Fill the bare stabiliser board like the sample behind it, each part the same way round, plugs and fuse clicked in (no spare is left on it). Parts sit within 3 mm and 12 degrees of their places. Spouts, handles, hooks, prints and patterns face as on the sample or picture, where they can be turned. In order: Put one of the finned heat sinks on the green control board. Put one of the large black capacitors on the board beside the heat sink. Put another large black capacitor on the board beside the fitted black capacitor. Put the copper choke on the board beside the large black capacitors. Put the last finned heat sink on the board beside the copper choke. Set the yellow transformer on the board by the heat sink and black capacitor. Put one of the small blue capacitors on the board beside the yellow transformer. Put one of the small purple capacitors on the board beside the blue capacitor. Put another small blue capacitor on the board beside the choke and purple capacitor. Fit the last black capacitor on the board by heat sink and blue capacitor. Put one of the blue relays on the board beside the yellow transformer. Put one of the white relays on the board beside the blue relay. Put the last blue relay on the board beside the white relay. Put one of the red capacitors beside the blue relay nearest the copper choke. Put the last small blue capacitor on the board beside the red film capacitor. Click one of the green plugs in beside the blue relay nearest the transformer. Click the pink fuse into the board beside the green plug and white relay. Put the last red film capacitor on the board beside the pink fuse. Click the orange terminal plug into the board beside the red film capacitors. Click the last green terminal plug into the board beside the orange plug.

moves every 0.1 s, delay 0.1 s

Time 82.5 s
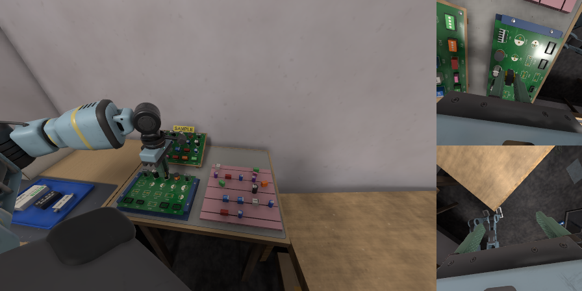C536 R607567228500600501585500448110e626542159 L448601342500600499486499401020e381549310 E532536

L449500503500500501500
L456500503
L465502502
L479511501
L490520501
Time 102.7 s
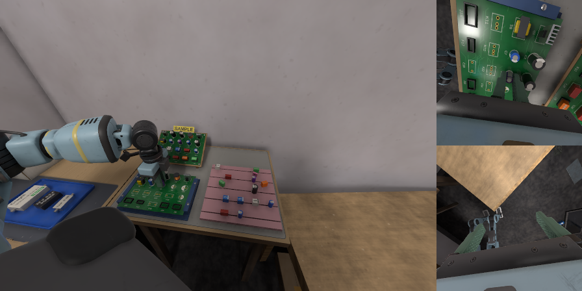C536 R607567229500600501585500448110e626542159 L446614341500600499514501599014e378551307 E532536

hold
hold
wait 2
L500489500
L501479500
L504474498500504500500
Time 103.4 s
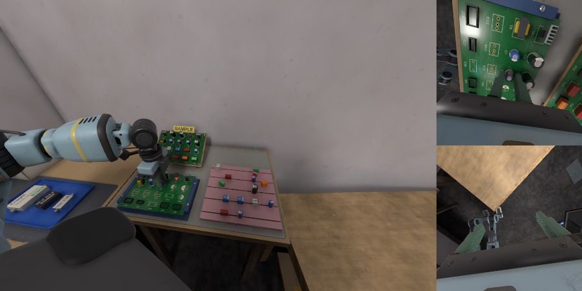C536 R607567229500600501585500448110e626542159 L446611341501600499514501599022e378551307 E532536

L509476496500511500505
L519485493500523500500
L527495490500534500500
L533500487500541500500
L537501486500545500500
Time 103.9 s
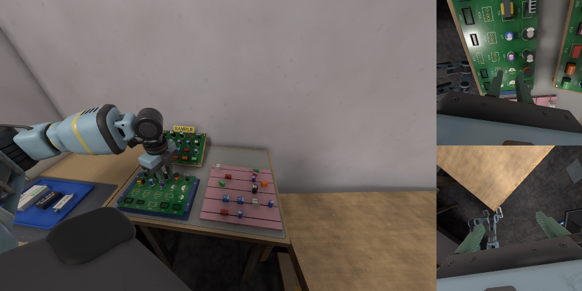C536 R607567229500600501585500448110e626542159 L455603337500600499551501586027e382551311 E532536

L538501485500547500500e530501523
L537500485500547500500
L537499485501547500500
L538500485500547500500
L538500485500548500500
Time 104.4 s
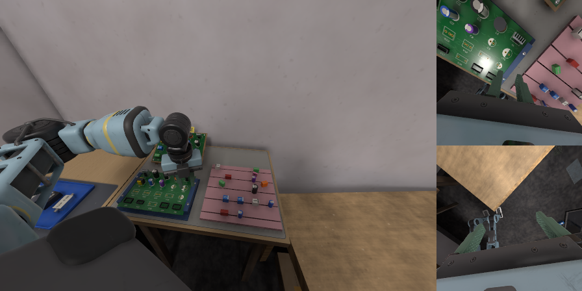C536 R607567229500600501585500448110e626542159 L475603329500600500599500517027e397553322 E532536

L538500485500548500500
L537500484500547500500e537502514
L538500485500547500500e538500513
L538500485500547499500e538499511
L537501485500547500500
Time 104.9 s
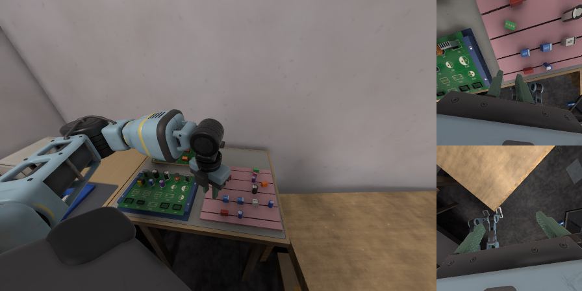C536 R607567229500600501585500448110e626542159 L495604322499600500575500434027e417554331 E532536

L537500485500547500500
L536502485500546500500
L532507486500542499500
L527512489500535499500
L518514493500523500500
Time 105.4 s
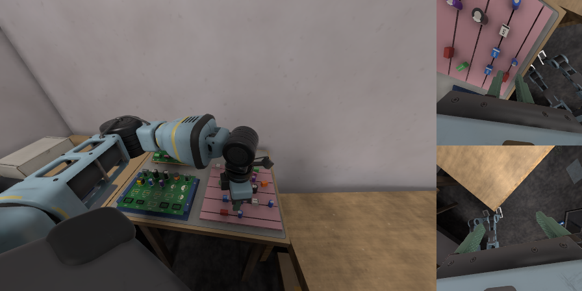C536 R607567228500600501585500448110e626542159 L515606314500600500498500400027e441557334 E532536

L509512496500512500500
L504507498500505500500
hold
hold
L499500501
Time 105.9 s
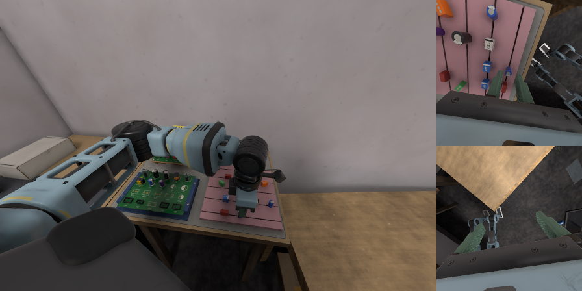C536 R607567228500600501585500448110e626542159 L517609312499600500486499401027e444558334 E532536

L499501501
L499505501e498499500
L499509501
L499512501
L500514500
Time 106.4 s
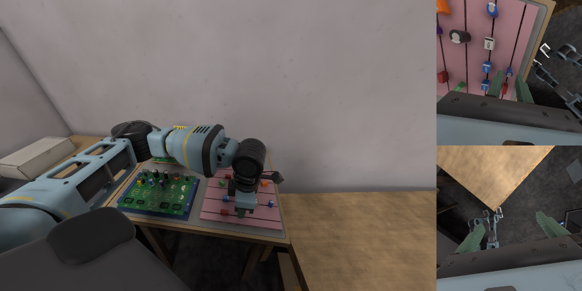C536 R607567229500600501585500448110e626542159 L517612313499600499486499401027e443559334 E532536

L500513500
L500510500
L500506500
hold
L500501500
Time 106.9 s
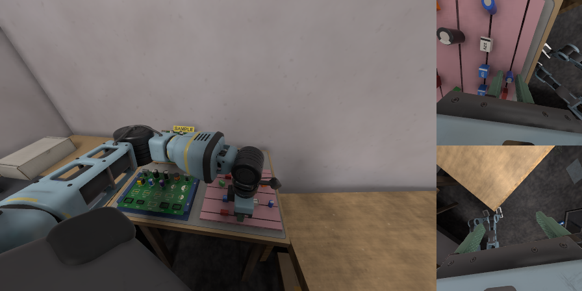C536 R607567229500600501585500448110e626542159 L517617313499600499486499401027e443562333 E532536

L500500500500500500480
hold
hold
hold
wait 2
L500490500
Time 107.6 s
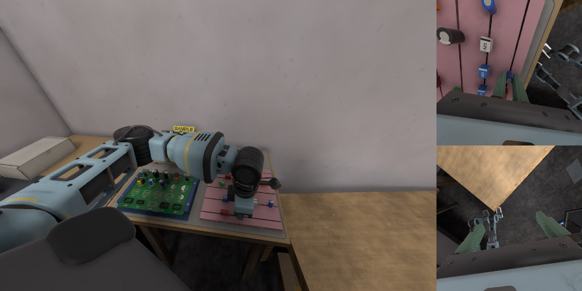C536 R607567229500600501585500448110e626542159 L517617313499600499486499401014e443562333 E532536

L499478500
L497467501
L492464503
L480472509e478483502
L468483515e465488500
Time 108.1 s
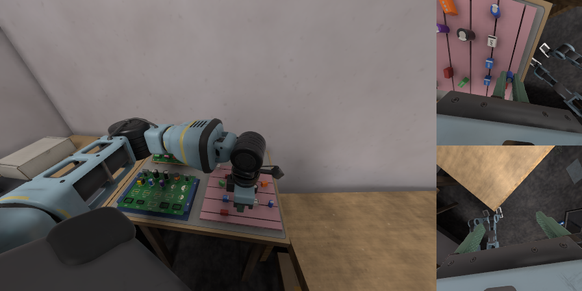C536 R607567229500600501585500448110e626542159 L515605313500600500486500401014e442556334 E532536

L458493519e453494497
L452498522500500500500
L450501523
L449500523
L449500522
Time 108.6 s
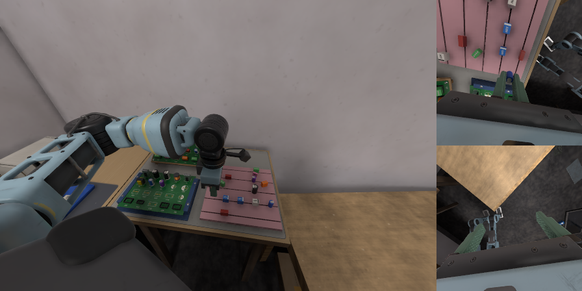C536 R607567229500600501585500448110e626542159 L494601323500600499486499401014e417553331 E532536

L449500523
L450500523
L451500522
L458501518
L467503514
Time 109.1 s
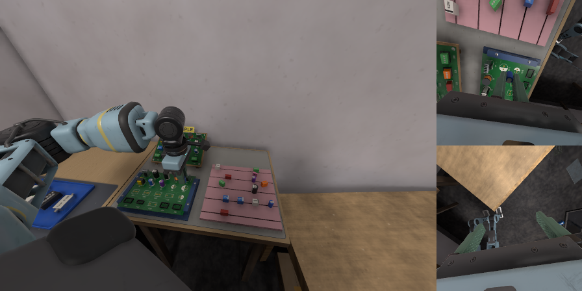C536 R607567229500600501585500448110e626542159 L465601336501600499486499401014e389552317 E532536

L480511509
L491519505
L497522502
L500519501
L500512500e500500500
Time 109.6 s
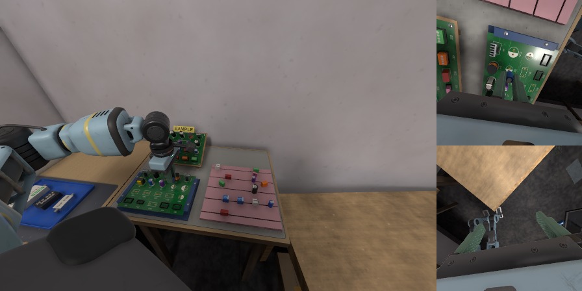C536 R607567229500600501585500448110e626542159 L457608339500600499487499401014e385553313 E532536

Le500498500
hold
hold
hold
L500501500
L499503500
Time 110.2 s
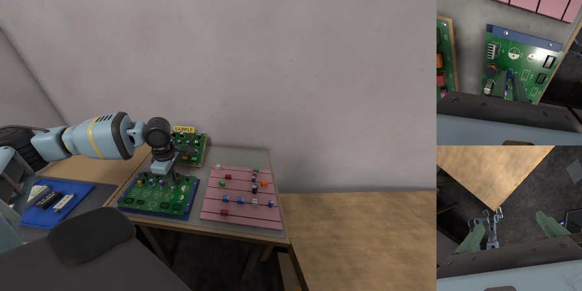C536 R607568229500600501585500448110e626542159 L457611339500600499487499401014e385553313 E532536

L499504500
L499504500
L500504500
L500504500
L500505500
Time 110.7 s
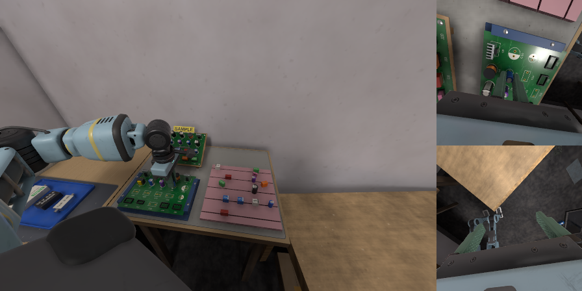C536 R607568229500600501585500448110e626542159 L457613339500600499487499401014e385553313 E532536

L500504500
L500503500
hold
hold
L500500500500500500510
L500500500500500500508
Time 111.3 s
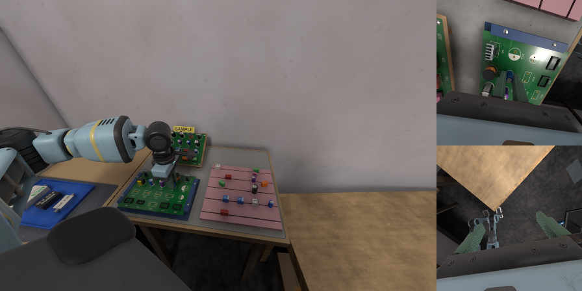C536 R607568229500600501585500448110e626542159 L457614339501600499487499401014e385554313 E532536

hold
hold
L500499499
L500490499
L502480500
L508475500
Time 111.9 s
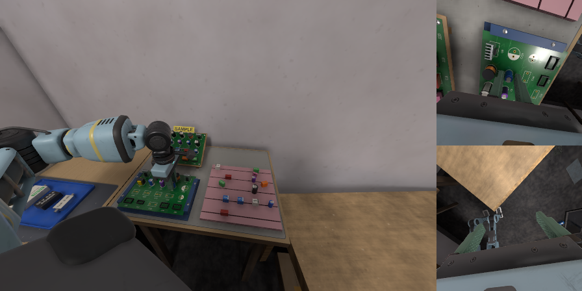C536 R607568229500600501585500448110e626542159 L457612339501600499487499401022e385553313 E532536

L517476500500500500511
L530485499
L541495499e533499524
L548500498
L550500498
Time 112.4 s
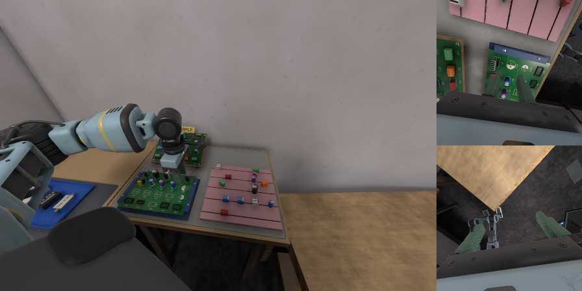C536 R607567228500600501585500448110e626542159 L471603339500600499487499401033e399552323 E532536

L550501498
L550501498
L551500498
L551500498
L550500498
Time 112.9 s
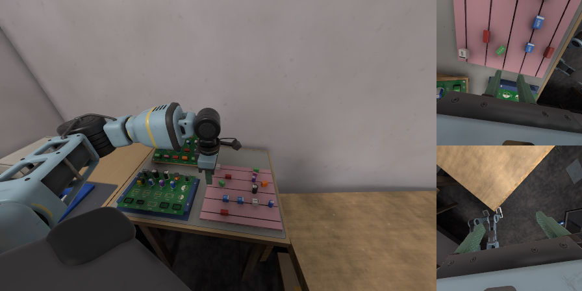C536 R607567228500600501585500448110e626542159 L495603338500600499487499401033e419554331 E532536

L549500498500500500500e548498505
L550500497e549497502
L549502497e548499499
L544508498e543504496
L536513499e536505495
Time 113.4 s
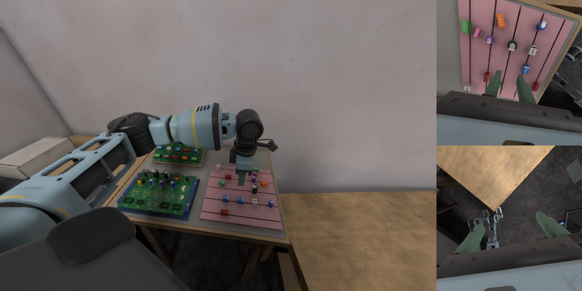C536 R607567229500600501585500448110e626542159 L522604337499600499487499401033e446554334 E532536

L524515499
L513513499
L504507500
hold
hold
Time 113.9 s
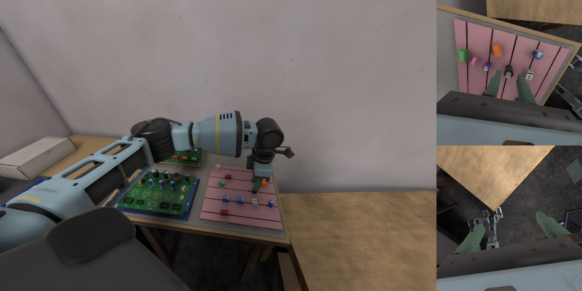C536 R607567229500600501585500448110e626542159 L534610337499600500487499401033e457557332 E532536

hold
L501503500
L501507501
L500511501
L500512500
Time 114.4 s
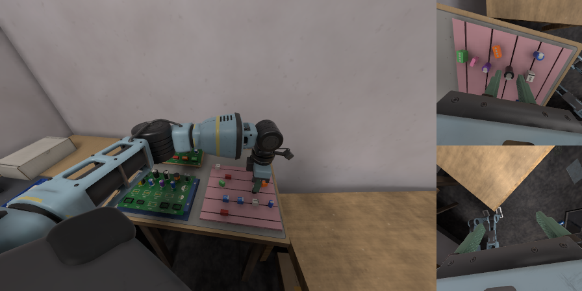C536 R607567229500600501585500448110e626542159 L534612337500600500487500401033e457558332 E532536

L500510500
L500507500
L500504500
L500502500
L500501500
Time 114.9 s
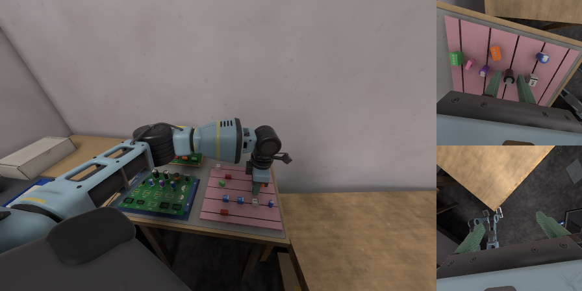C536 R607567229500600501585500448110e626542159 L534616337500600500487500401033e457560332 E532536

L500501500500500500478
L500500500
hold
hold
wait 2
L500489500
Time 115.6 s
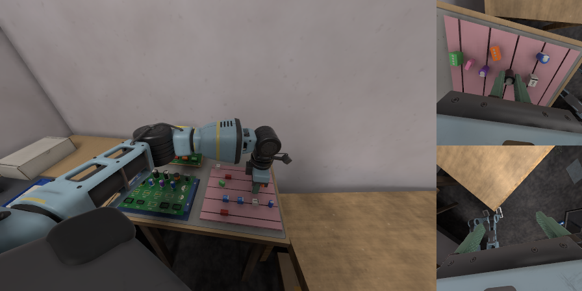C536 R607567229500600501585500448110e626542159 L534616337500600500487500401020e457560332 E532536

L499478500
L495467500
L487464500
L474471501e475485505
L461484501e462489506
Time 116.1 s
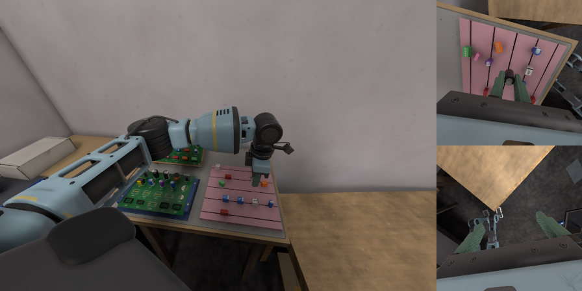C536 R607567229500600501585500448110e626542159 L531604337500600500486500401020e455555333 E532536

L452494501
L448499501
L447499501
L446500501
L447500501
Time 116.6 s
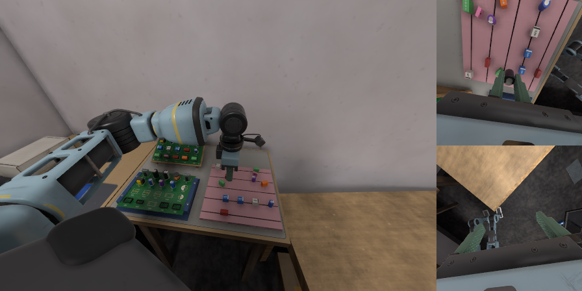C536 R607567228500600501585500448110e626542159 L506599337500600500487500401020e430552333 E532536

L446501501e448497486
L447500502e450495483
L449500502
L455501501
L464503500
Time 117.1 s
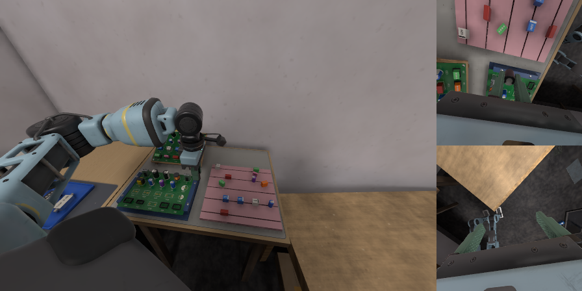C536 R607567228500600501585500448110e626542159 L478599338500600499487499401020e403551326 E532536

L479511500
L491519501
L498522501
L500519501
L500511500
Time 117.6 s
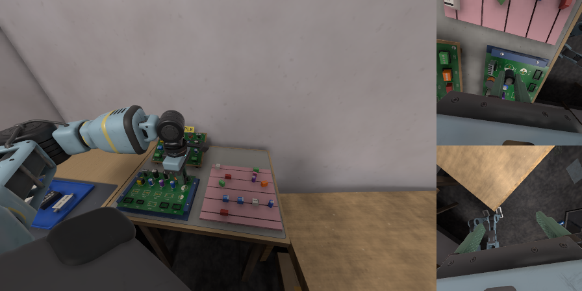C536 R607567228500600501585500448110e626542159 L468606338500600499487499401020e393553320 E532536

hold
hold
L500500500
hold
L500502500
L499503500
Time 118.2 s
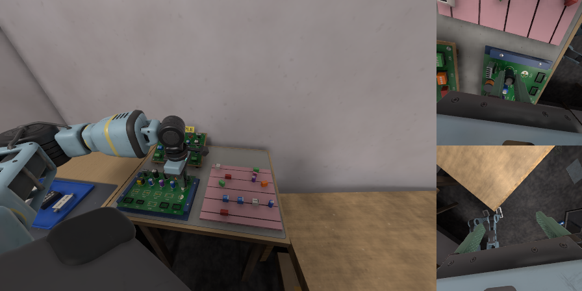C536 R607567228500600501585500448110e626542159 L468609338500600499487499401020e393554320 E532536

L499504500
L500504501
L500504501
L500504500
L500505500
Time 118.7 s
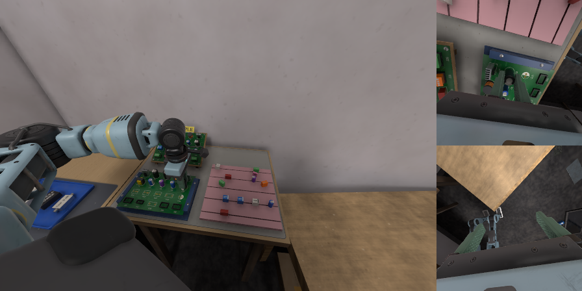C536 R607567228500600501585500448110e626542159 L468611338500600499487499401020e393555320 E532536

L500504500
L500503500
hold
hold
L500500500500500500510
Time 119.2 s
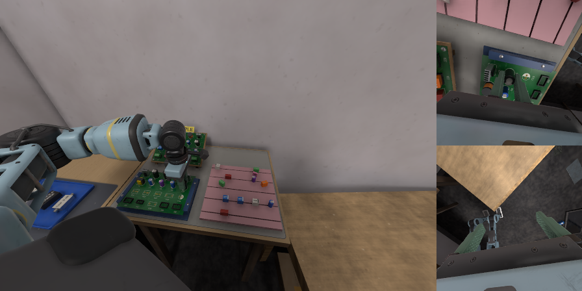C536 R607567228500600501585500448110e626542159 L468613338500600499487499401020e393555320 E532536

L500500500500500500508
hold
hold
L500499500
L501491499
L503482499
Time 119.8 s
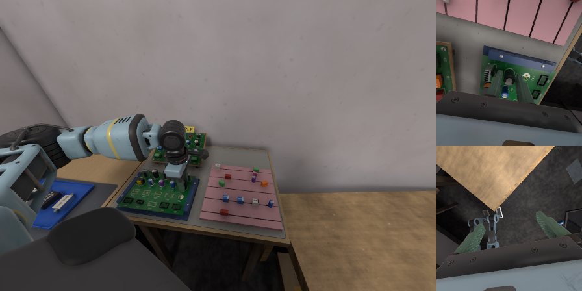C536 R607567228500600501585500448110e626542159 L468613338500600499487499401028e393555320 E532536

L512477497e508493506
L523479494e519493512
L537487490e532497518
L547497487500500500500e543501521
L553501486
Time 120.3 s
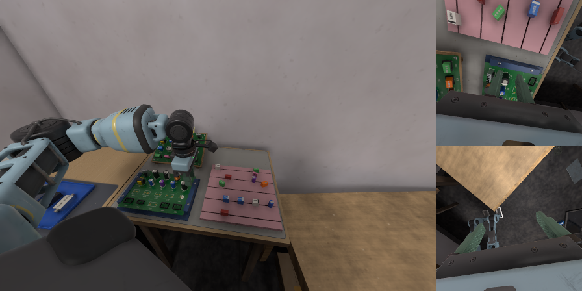C536 R607567229500600501585500448110e626542159 L477604335500600499487499401028e401553325 E532536

L553502486
L548508487
L540516489
L526519493
L514516496
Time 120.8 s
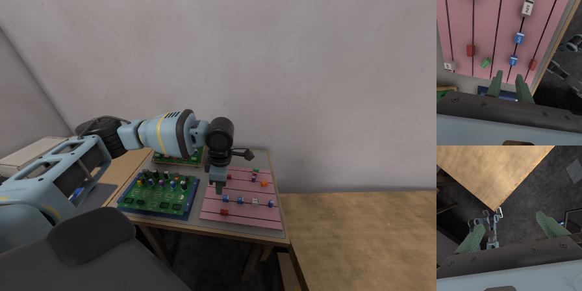C536 R607567229500600501585500448110e626542159 L502607329499600499487499401028e426556333 E532536

L505509498
hold
hold
L499504500
L499508499
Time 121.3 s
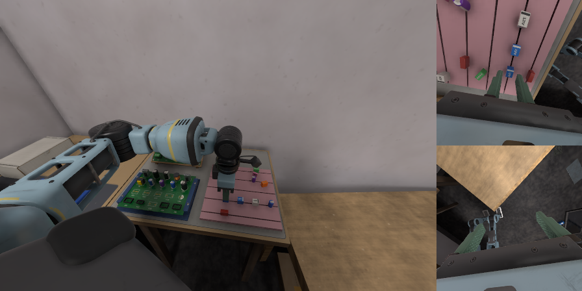C536 R607567229500600501585500448110e626542159 L506611328500600500487500401028e430559333 E532536

L499511499
L500512499
L500511500
L500508500
L500505500
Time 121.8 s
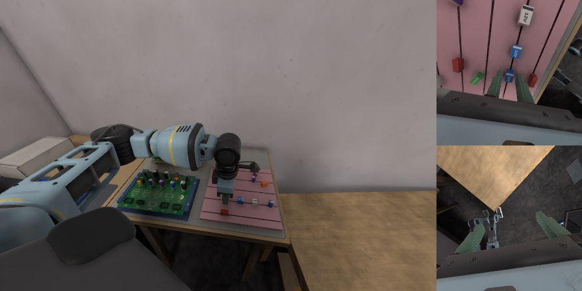C536 R607567229500600501585500448110e626542159 L506617327500600500487500401028e430562333 E532536

L500503500
hold
hold
L500500500500500500479
hold
